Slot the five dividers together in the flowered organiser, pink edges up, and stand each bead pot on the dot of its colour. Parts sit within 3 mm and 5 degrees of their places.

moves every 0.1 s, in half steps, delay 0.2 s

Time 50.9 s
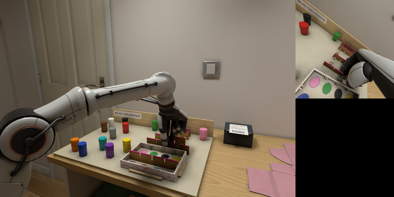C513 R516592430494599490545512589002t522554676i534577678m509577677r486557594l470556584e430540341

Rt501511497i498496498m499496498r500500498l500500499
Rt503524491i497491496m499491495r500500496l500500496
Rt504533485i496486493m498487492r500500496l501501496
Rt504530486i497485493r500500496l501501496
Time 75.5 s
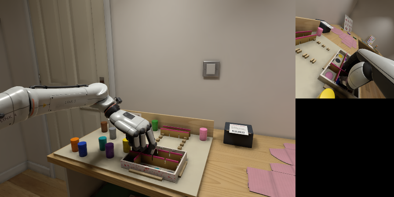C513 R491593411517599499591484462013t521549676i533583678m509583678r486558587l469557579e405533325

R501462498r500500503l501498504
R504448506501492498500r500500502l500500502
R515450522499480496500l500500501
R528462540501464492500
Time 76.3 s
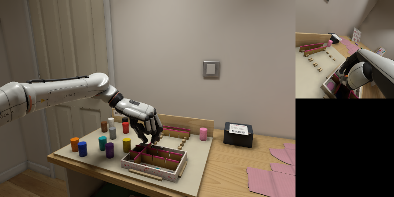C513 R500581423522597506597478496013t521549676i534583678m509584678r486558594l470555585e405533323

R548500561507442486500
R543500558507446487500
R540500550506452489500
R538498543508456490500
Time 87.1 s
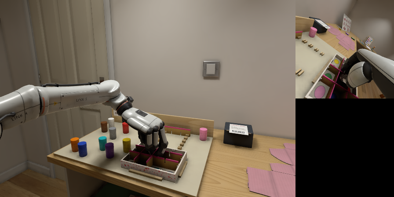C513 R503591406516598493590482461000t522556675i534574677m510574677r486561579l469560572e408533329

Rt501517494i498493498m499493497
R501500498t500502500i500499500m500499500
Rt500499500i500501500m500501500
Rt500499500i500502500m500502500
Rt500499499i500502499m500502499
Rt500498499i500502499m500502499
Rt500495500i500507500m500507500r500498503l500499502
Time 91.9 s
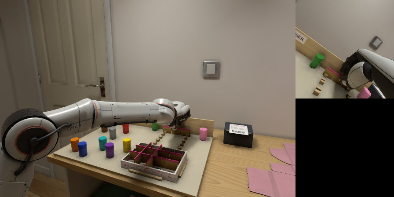C513 R531588468523584549535446576014t522549677i534584678m509584678r486557594l470555584e431541342

R499512497
hold
R498496499
hold
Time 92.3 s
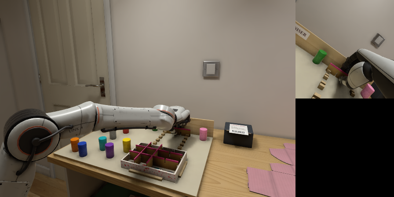C513 R531592468523584549535446576014t522549677i534584678m509584678r486557594l470555584e432542343

hold
hold
R498496499
hold
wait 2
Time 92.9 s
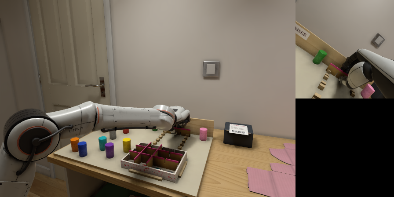C513 R531592469523584549535446576014t522549677i534584678m509584678r486557594l470555584e432542343

Rt500506500i500496500m500495500
hold
Rt500506500i500495500m500495500
Rt500506500i500495500m500495500
Rt499501499i500495500m500495500
Rt500507498i499497499m500497499
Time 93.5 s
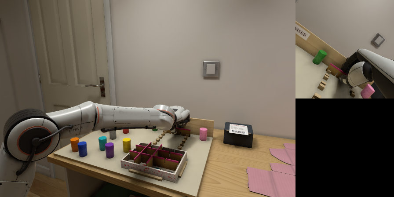C513 R531592469523584549535446576004t522554677i534579678m509579678r486557594l470555584e432542343

Rt502520492i498493496m499493495r500501497l500501498
Rt503533486i497488494m499488492r500500496l501500496
Rt504535485i497486494m499485492r500500496l501501496
Rr500500496l501501496
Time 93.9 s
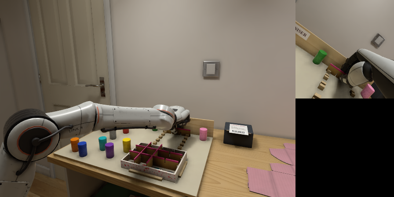C513 R531592468523584549535446576000t522557676i534577677m509577677r486557592l470556583e432542343

Rr500500496l501501497
Ri496486494r500500496l500501497
Rr499501496l500501497
R500480500502502501500
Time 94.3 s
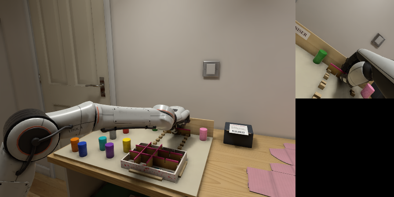C513 R531592468523584549535446577000t522558676i534577677m509577677r486557587l470557578e432542343

R498456499r500501496l500501497
R495440490499508502500
R492446474497518508500i498485494r500501497l500501497
R488454462496524511500
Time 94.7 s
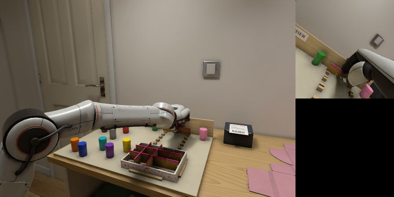C513 R531587468523584549536446576000t522559676i532577677m509576677r486558582l470558574e430541342

R487460457496526511500r499502499
R488470456496528511500
R488482456493530513500
R488486456493530514500r500502499
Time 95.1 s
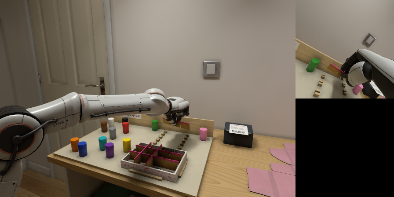C513 R529578460524587543553452569000t522558676i533576677m509576677r486559580l469559572e423537336

R487488453493530514500
R487492447493534514500
R484494442492538516500
R485494435489542519500
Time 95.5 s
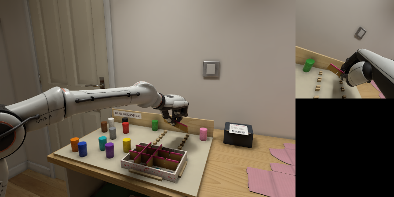C513 R526576450522591534573461556000t522558676i533576677m509576677r486561579l469559572e416535332

R482496424488548523500
R481496415487554525500
R481496415487556525500
R480498417486556527500
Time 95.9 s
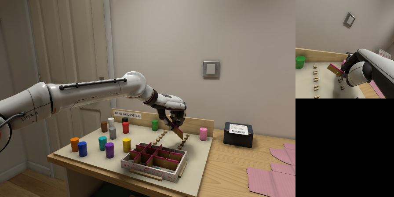C513 R523575434517596522593477530000t522558676i533576677m509576677r486561579l469559572e413534329

R482500413486556527500
R482502413486554527500
R481504415486554527500
R483510426489546526500
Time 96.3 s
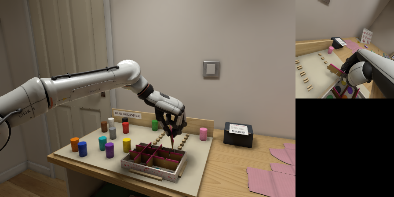C513 R518575415506599511599495490000t522558676i533576677m509576677r486561579l469559572e414534331

R488520449491532520500
R493522472492518512500
R496514488
hold
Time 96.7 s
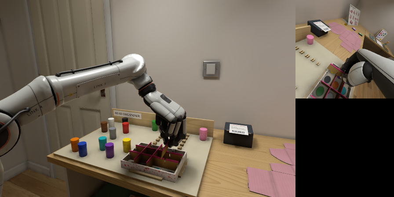C513 R515578401494600506592508460000t522558676i533576677m509576677r486561579l469559572e417535333

hold
R498500499499500502500
hold
hold
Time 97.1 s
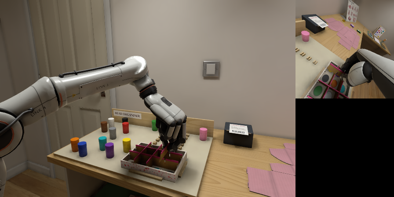C513 R515579400492600504591509459000t522558676i533576677m509576677r486561579l469559572e417535334

hold
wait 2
R500502500501500503500
R501508498501498503500
R499510497501498503500
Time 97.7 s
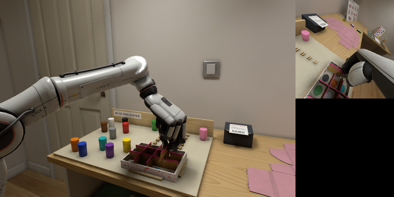C513 R515579400491600504591510459000t522558676i533576677m509576677r486561579l469559572e418536334

R499508497501498503500
R499510497
R501510498
R501508498
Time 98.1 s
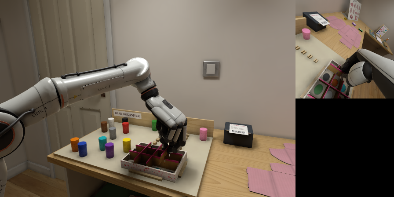C513 R515582400489599505591512461000t522558676i533576677m509576677r486561579l469559572e418535333

R501510498
R501510498i497487495
R501510498
R501508498
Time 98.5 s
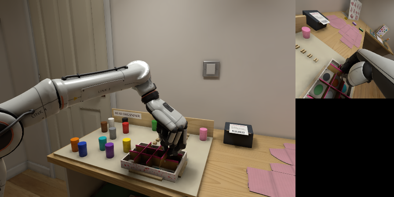C513 R515584400489599505591512461000t522558676i533576677m509576677r486561579l469559572e418535333

R501506498
R503502499
R503504497500498500500
R503504497500496500500
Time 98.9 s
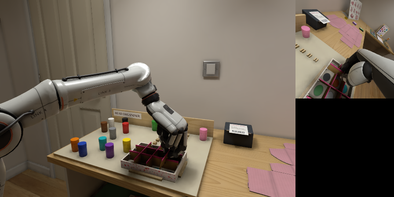C513 R515585400489599505591512461000t522558676i533576677m509576677r486561579l469559572e418535333

hold
R503500499499498497500
R501500498499502497500
R501500498499508497500
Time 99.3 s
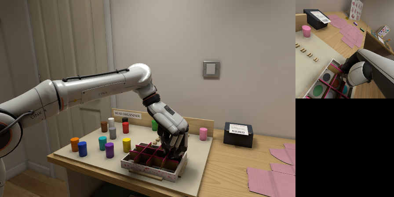C513 R516586400489599504592511462000t522558676i533576677m509576677r486561579l469559572e417535333

R498500499498508493500
R496498501496504488500
R492500504491500482500
R488500504487498476500
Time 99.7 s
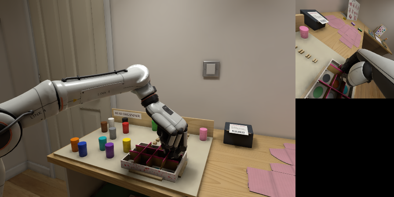C513 R516586400494600503591506458000t522558676i533576677m509576677r486561579l469559572e416535333

R485502505488496475500
R485504505490498475500
R490506503
R497508501
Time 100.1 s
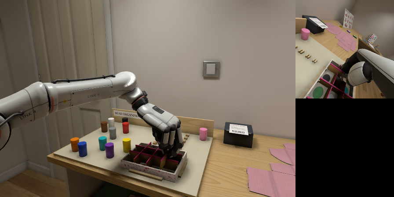C513 R514586400512599495591487460000t522558676i533576677m509576677r486561579l469559572e411534330

R501508498501500504500
R501510498
R501508498501500503500
R501510498
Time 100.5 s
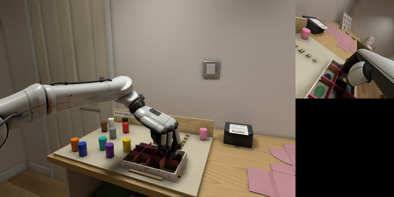C513 R514589400512599494591487460000t522558676i533576677m509576677r486561579l469559572e411534330

R501510498
R498510499
R498506499
hold
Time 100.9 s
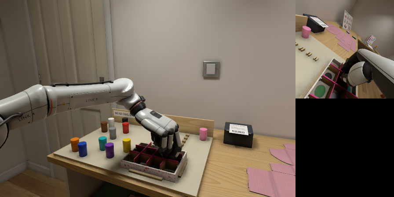C513 R514591400512599495591487460000t522558676i533576677m509576677r486561579l469559572e411534330

hold
R501502498t502523491i498491496m499490495
R501502498501500503500t501507498i499497499m500497499
Rt500499500i500501500m500501500
R500502500500500500500t500499500i500501500m500501500
